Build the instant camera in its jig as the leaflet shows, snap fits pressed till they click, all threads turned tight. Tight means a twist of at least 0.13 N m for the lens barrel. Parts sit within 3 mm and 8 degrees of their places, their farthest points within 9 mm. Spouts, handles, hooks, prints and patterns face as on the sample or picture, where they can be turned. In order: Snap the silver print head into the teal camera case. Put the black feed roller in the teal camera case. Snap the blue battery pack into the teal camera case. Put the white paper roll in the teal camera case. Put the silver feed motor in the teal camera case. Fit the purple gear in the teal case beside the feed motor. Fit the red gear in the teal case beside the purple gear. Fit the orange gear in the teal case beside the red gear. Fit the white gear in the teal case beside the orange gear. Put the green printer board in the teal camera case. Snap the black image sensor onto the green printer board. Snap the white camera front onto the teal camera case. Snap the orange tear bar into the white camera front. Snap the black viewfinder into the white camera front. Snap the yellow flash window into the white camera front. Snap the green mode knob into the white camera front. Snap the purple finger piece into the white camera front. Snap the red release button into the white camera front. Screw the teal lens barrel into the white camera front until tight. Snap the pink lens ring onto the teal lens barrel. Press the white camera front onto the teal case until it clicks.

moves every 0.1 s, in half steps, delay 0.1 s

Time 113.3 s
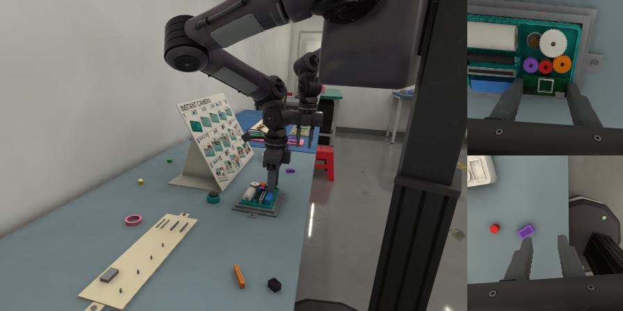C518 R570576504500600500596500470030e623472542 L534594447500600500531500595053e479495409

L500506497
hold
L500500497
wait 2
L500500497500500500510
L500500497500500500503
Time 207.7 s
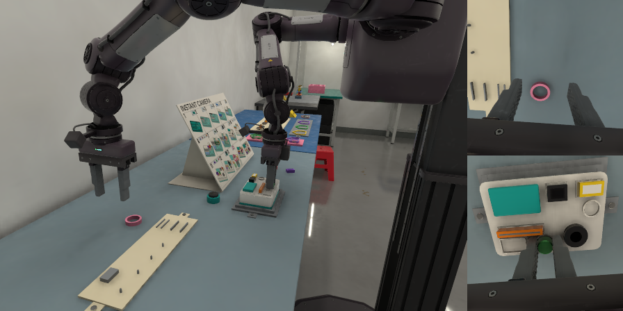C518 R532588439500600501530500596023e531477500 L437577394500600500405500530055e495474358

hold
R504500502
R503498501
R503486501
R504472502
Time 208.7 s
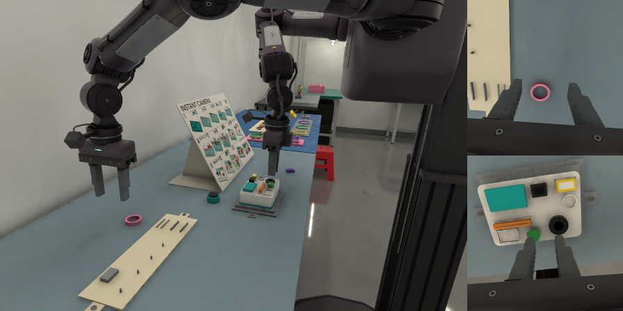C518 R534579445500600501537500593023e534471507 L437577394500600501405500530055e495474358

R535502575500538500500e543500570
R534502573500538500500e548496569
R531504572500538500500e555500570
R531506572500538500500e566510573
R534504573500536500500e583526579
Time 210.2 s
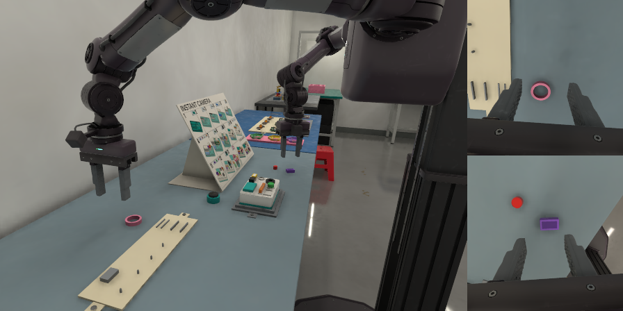C518 R558586502500600500598500521046e599480552 L437577394500600500405500530055e495475358

R503510501501500502500
hold
hold
hold
hold
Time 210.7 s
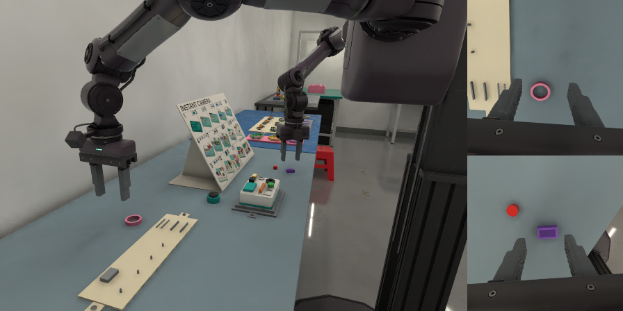C518 R558589503500600500598500520046e600481552 L437577394500600500405500530055e495475358

hold
R498500497
R500500496
hold
hold
hold
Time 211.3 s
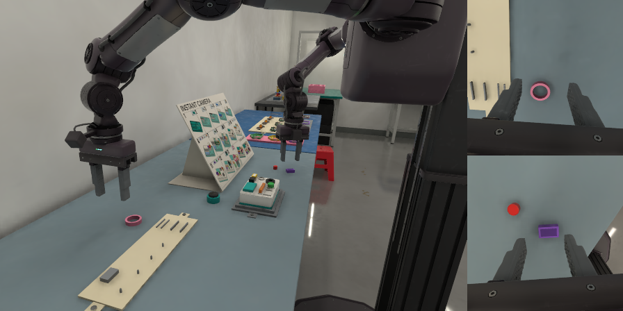C518 R558589503500600500598500521046e599481552 L437577394500600500405500530055e495475358

R506512499500502500500
R509526499
R506536499500504500500
R504540500500504500500e485522495
R502532499e492520498
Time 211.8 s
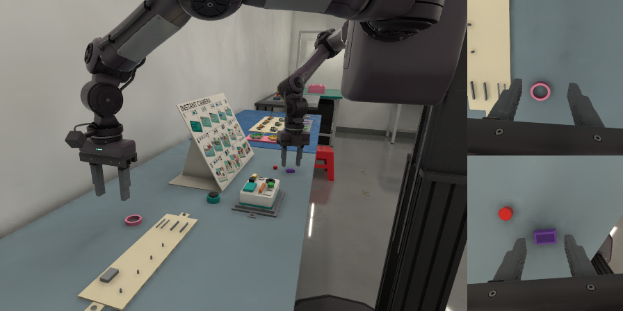C518 R559596503500600500598500518046e598483551 L437577394500600500405500530055e495475358

R502520499
hold
R502500499
R502500499500502500460
R502500499500502500460
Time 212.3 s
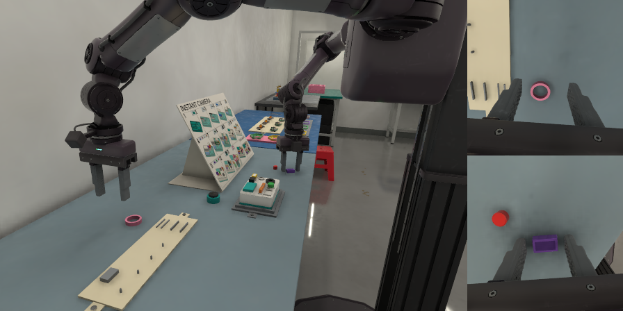C518 R559600503500600500598500518046e597486551 L437577394500600500405500530055e495474358

R502498499500500500460
hold
hold
R502498499500500500468
hold
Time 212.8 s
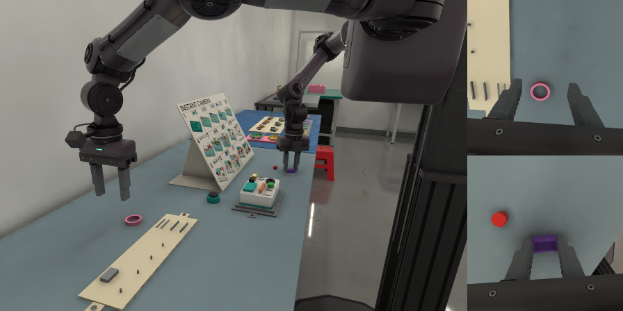C518 R559600503500600500598500517029e597486551 L437577394500600500405500530055e495474358

R501486497
R501472497
R498456492501496502500
R496444486500490500500
R492444475500484500500
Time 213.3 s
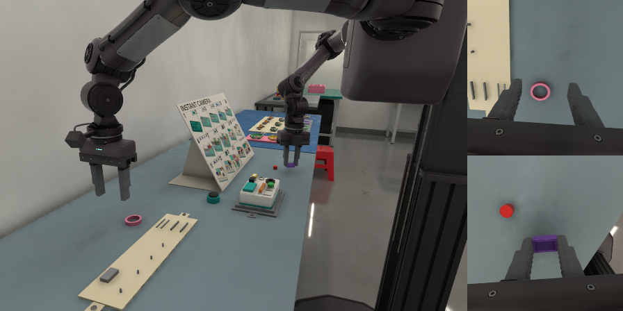C518 R559590501500600500598500521029e599483551 L437577394500600500405500530055e495474358

R486452464500480500500
R482460450502474499500
R477466441502472499500e411496487
R473476430500468500500e398500476
R471484422500466500500e389504465
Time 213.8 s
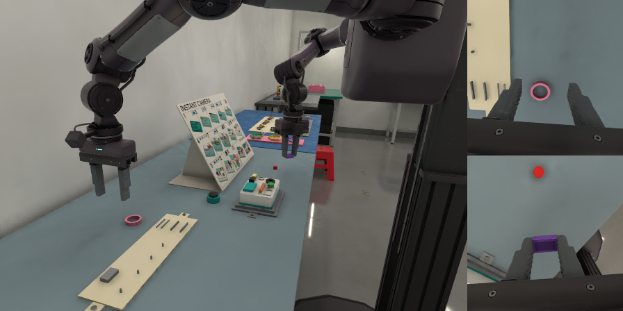C518 R553581489500600501591500541029e587482550 L437577394500600500405500530055e495474358

R470488418500464500500e387510450
R468492417500464500500e392508443
R468496417498464501500e398492432
R467494415498462501500e403480425
R469494416500462500500
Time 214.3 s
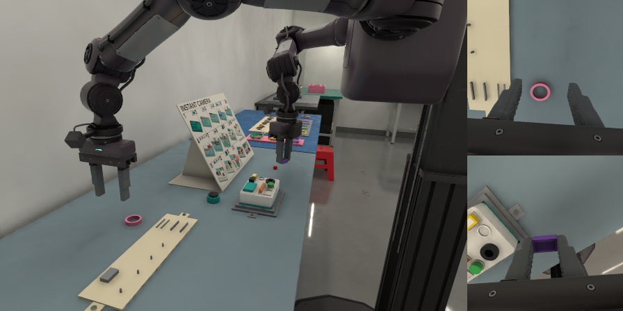C518 R544578467500600500571500570029e557483536 L437577394500600500405500530055e495474358

R469496416500464500500e424486415
R469496416498464501500e434474416
R469494419498464501500
R469496419500466500500
R470498420500470500500
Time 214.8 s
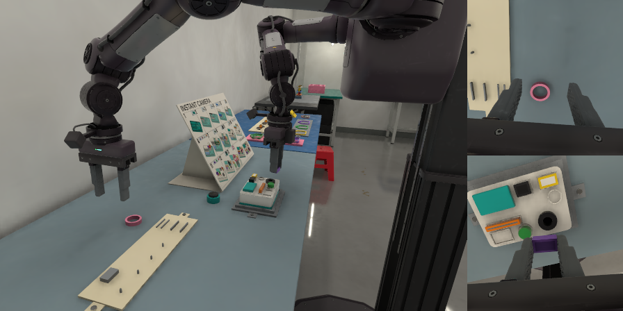C518 R535577443500600500543500590029e536478512 L437577394500600500405500530055e495474358

R475506434498478501500
R482516450498488501500
R491520473
R498518492
R503510501500500500500
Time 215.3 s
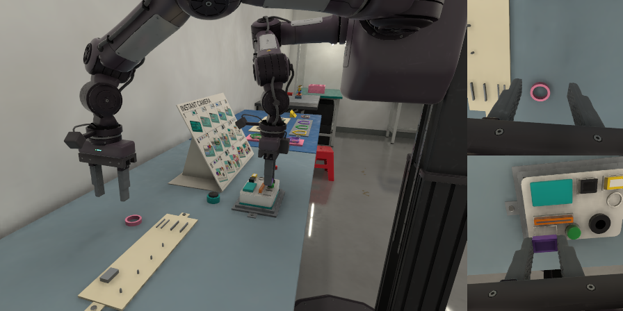C518 R529581429500600500530500596029e530481496 L437577394500600500405500530055e495474358

hold
hold
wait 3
R502500503
hold
R504498502
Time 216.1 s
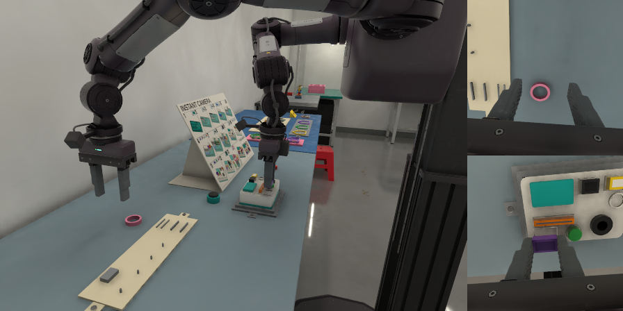C518 R529582429500600500530500596029e530482496 L437577394500600500405500530055e495474358

hold
hold
R499506503
R497512502
R498516501
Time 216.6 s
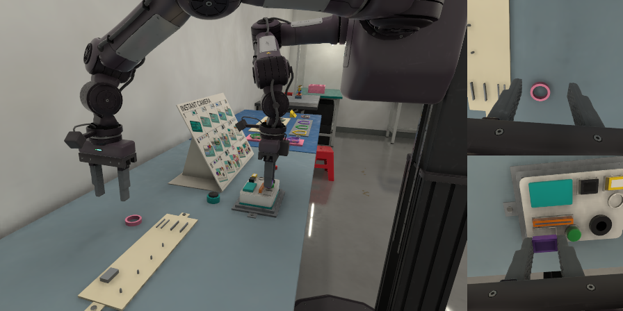C518 R529583430500600500530500596029e530483496 L437577394500600500405500530055e495474358

R501514502
R504512502
R507508500
R507506500
R506506499
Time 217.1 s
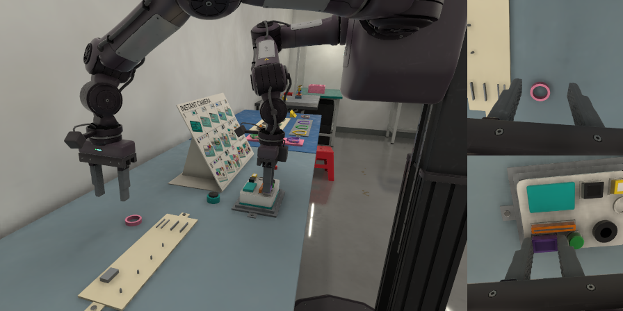C518 R529586430500600500530500596029e530485496 L437577394500600500405500530055e495474358

R503506501
R503506501
hold
hold
hold
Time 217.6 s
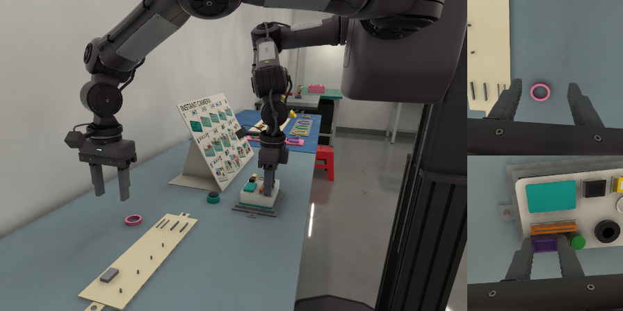C518 R529587430500600500530500596029e530485495 L437577394500600500405500530055e495474358

hold
R501510502
R501516502
R501522502
R501528502
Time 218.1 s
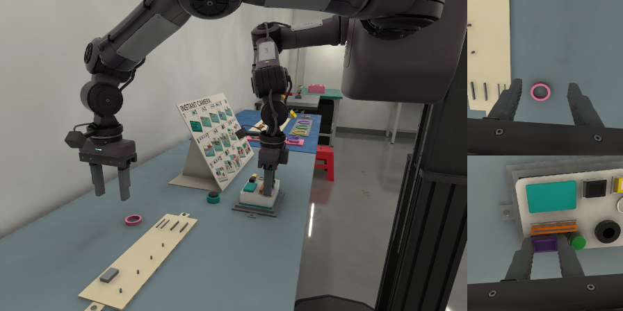C518 R529588430500600500529500596029e530486495 L437577394500600500405500530055e495474358

hold
hold
R502516503
R502508503
R502500503e499496498
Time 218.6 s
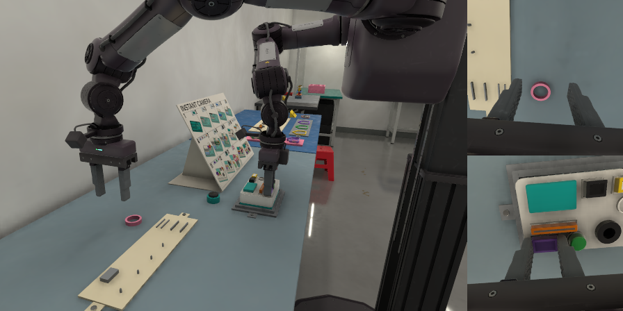C518 R529588430500600500529500596029e530486495 L437577394500600500405500530055e495475358

R502494503e498490497
hold
hold
R503496501501500502500
hold
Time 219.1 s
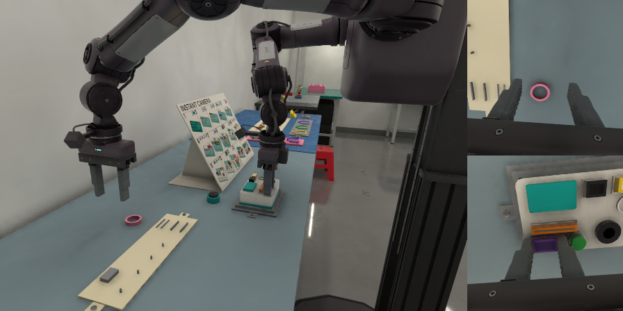C518 R529587430500600500530500595029e530485495 L437577394500600500405500530055e495474358

hold
hold
R503500501
R503504501501500502510
R503502501500500500505
R501500502500500500500
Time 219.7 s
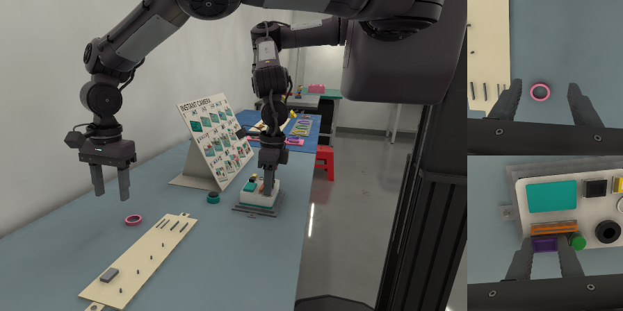C518 R529588430500600500530500595029e530485495 L437577394500600500405500530055e495474358

hold
R503498501
R503486501
R504474502
R505464513
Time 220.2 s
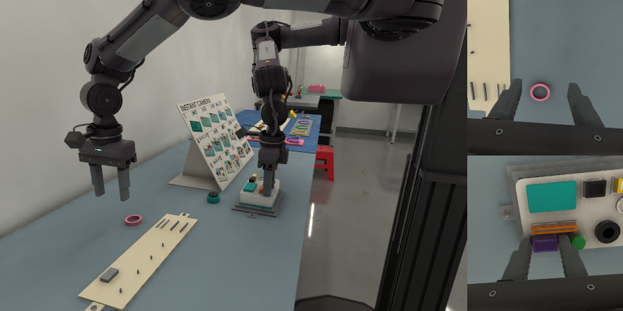C518 R529587430500600500530500595034e530484495 L437577394500600500405500530055e495474358

R506458526
R512468548
R515482570
R519494588
R521502599
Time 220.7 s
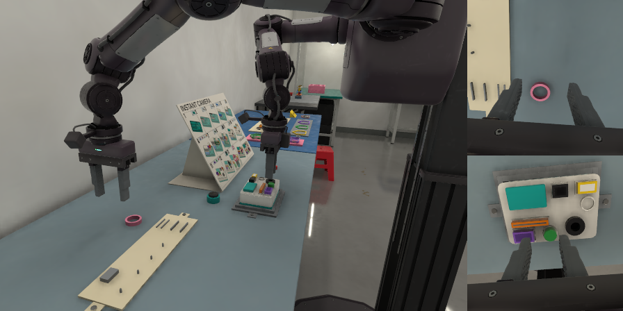C518 R532578442500600500530500595034e536478511 L437577394500600500405500530055e495474358

R525504601e554484589
R522504601e561482585
R522504601e571484581
R522504601
R522504601
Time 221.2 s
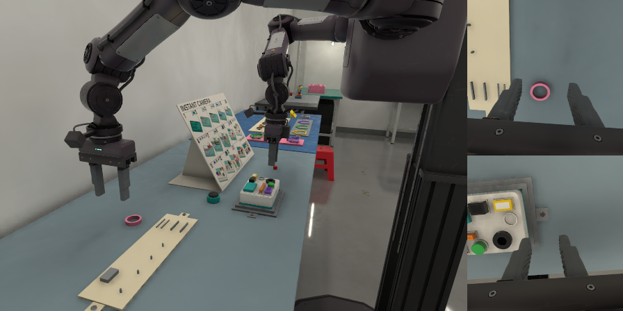C518 R537580470500600500530500595034e555473535 L437577394500600500405500530055e495474358

R522504601e599502567
R520504602e610512561
R521504599e613518550
R520510590e600518532
R518518578
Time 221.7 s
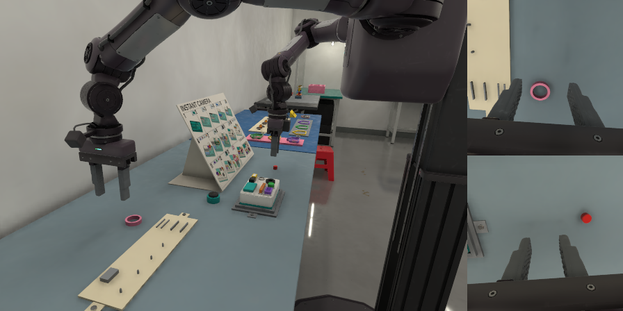C518 R543581498500600500530500595034e585476550 L437577394500600500405500530055e495474358

R513526557
R508532537
R505528516e504518500
R503520505e499518498
R503510501
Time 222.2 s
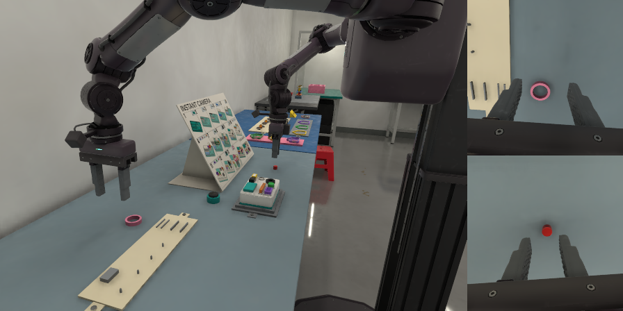C518 R545588509500600500530500595034e592479551 L437577394500600500405500530055e495474358

hold
R501498497
hold
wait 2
R501498497
R500498496
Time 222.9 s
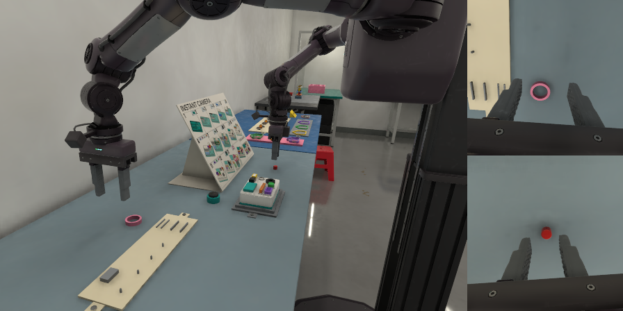C518 R545589509500600500530500595034e592480551 L437577394500600500405500530055e495474358

hold
hold
hold
R505512501
R509528504
R508538502
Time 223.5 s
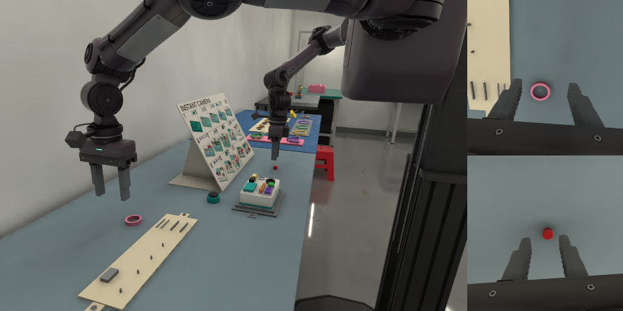C518 R545590509500600500530500595034e592480551 L437577394500600500405500530055e495474358

R504540500
R503532498
R502518499
R500506500
R502502499
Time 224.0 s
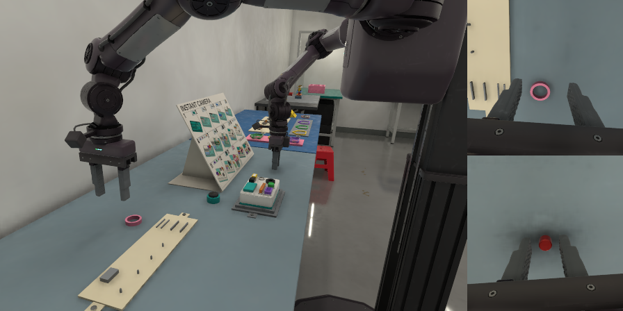C518 R546599510500600500530500595034e589484550 L437577394500600500405500530055e495474358

hold
R502498499500500500466
hold
hold
hold
hold
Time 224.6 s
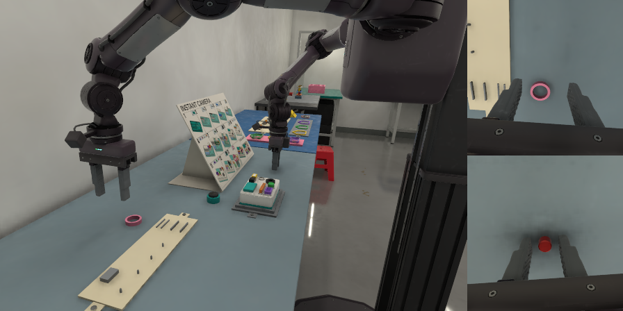C518 R546600510500600500530500595025e589484550 L437577394500600500405500530055e495474358

hold
R502496499
R502486499
R501474497
R500458493
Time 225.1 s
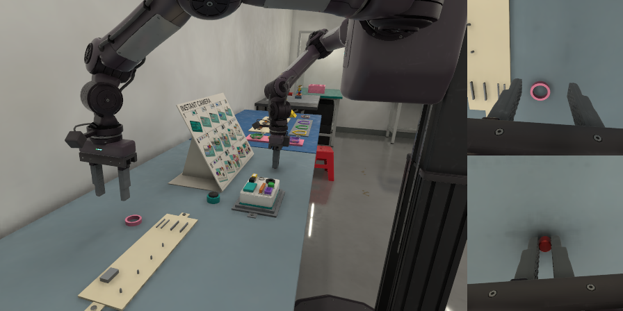C518 R546597509500600500530500595014e590483551 L437577394500600500405500530055e495474358

R497448488
R494446478
R490452467
R485458455e457488493
R483466447e442488488
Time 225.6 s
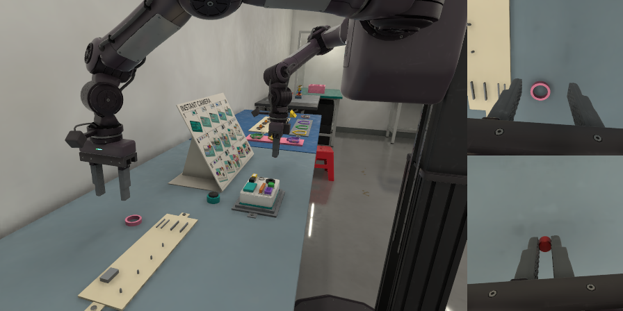C518 R543584502500600500530500595014e588479550 L437577394500600500405500530055e495474358

R481472437
R477478425
R474486416
R471490411
R468492405
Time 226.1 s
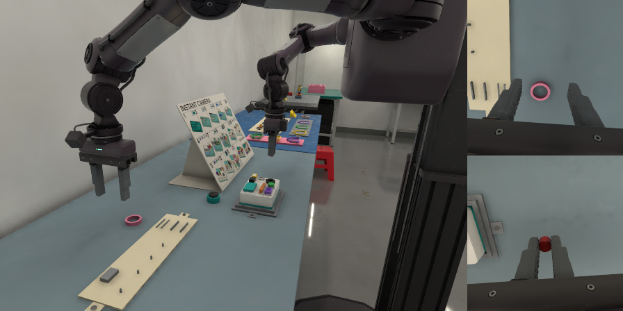C518 R537579484500600500530500595014e571479545 L437577394500600500405500530055e495474358

R468494405e407508432
R470494409e417506430
R474496416e428498429
R479506433e443488438
R487516454e462498451
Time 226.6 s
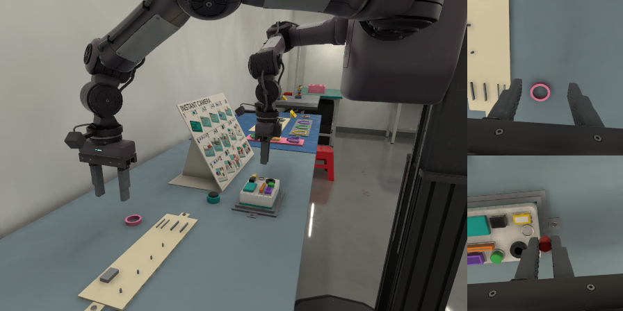C518 R528578459500600501530499595014e546481526 L437577394500600500405500530055e495474358

R493520476e481506476
R499518494e495512491
hold
R503502501
hold
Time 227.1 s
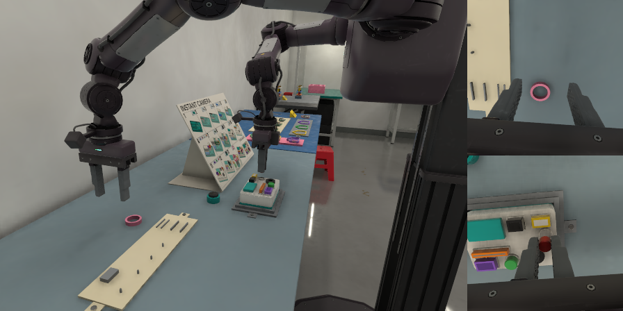C518 R527582455500600500530500595014e541481520 L437577394500600500405500530055e495474358

hold
hold
hold
R502500503
R503500505
hold
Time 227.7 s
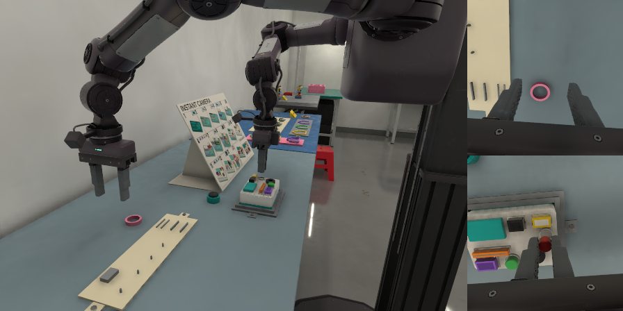C518 R527582455500600500530500595014e541482520 L437577394500600500405500530055e495474358

hold
hold
R500506500
R498512501
R501514502
R503514501
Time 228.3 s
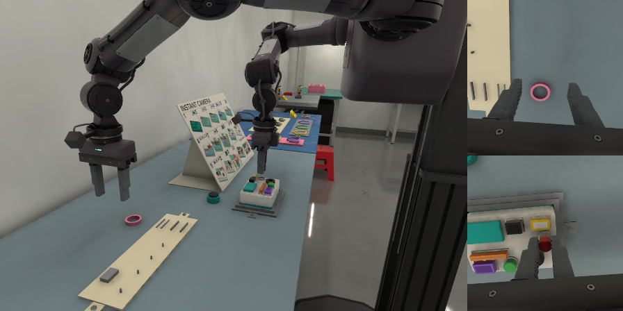C518 R526583455500600500530500595014e541482520 L437577394500600500405500530055e495474358

R504512500
R504508500501500502500
R504506500
R506506499
R504506500
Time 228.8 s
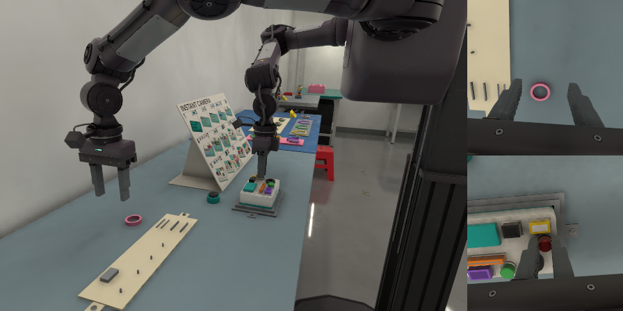C518 R527587455500600501530499595014e541484519 L437577394500600500405500530055e495474358

R503506501
hold
hold
hold
R503504501
R503510501
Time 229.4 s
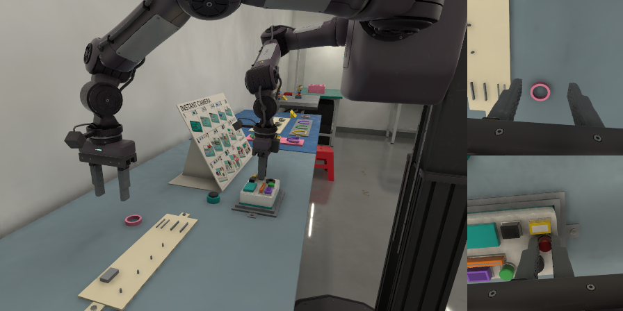C518 R527588455499600501530499595014e541485519 L437577394500600500405500530055e495474358

R503516501
R503522501
R503526501
R504528502
hold
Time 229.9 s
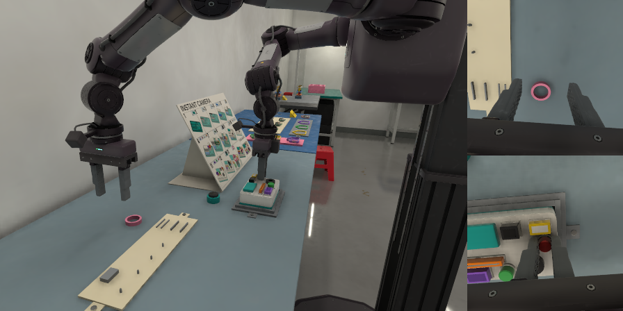C518 R527588455499600501530499596014e541485518 L437577394500600500405500530055e495474358

hold
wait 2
R504516502
R504506502
R504500502
R504494502
